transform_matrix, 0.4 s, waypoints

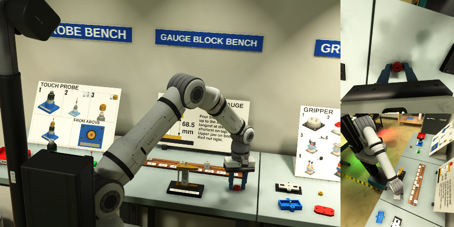R 576 -347 17, 0 1 -100, -36 93 1, 38. Camera -891 -437 847, 91 23 -35, 25 -97 3
matrix: -0.934 -0.358 0.001 0.576 -0.358 0.934 0.006 -0.347 -0.003 0.005 -1.000 0.017; gripper: 0.038

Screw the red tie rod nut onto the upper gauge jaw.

matrix: -0.934 -0.358 0.002 0.576 -0.358 0.934 0.006 -0.347 -0.004 0.005 -1.000 0.018; gripper: 0.002
